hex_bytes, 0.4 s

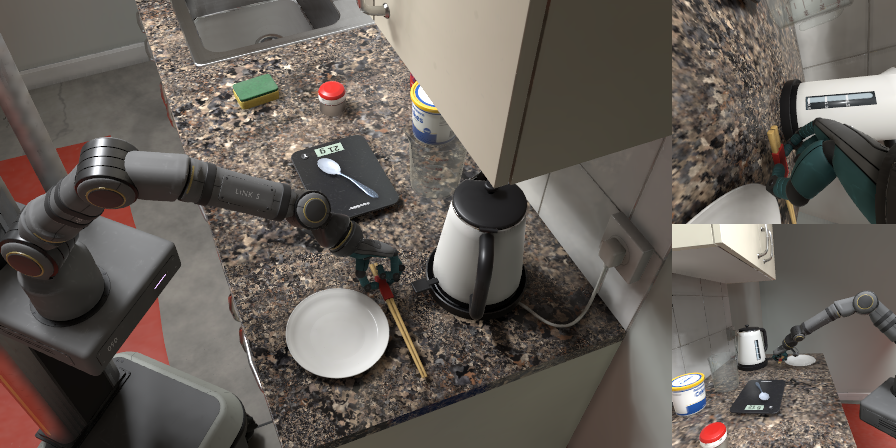R 46 1021 716, 17 87 -47, 94 0 33, 6, tips 14 25 90, 16 51 92, 5 37 55. Camera 1055, -3 76 65, 100 4 0

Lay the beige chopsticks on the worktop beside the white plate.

89B6F872F72D7626C8F93800800800800800800800800800
